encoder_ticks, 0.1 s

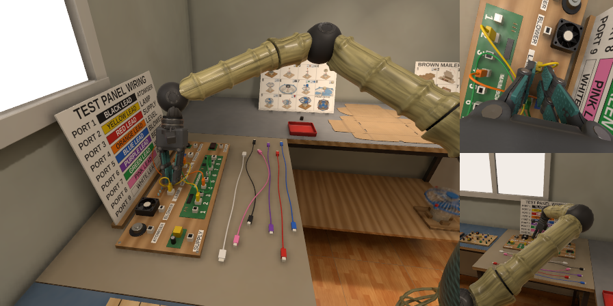R joints 120 37 47 82 -41 -63 -69, 867 -215 46, -1 36 -93, 100 4 0, 14. Torso joints 458. Camera 600 305 462, 15 -85 -51, -98 -17 0
3416,2465,2587,2976,1581,1327,1262,14,458

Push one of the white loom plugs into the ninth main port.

3436,2472,2604,2962,1582,1286,1266,15,459
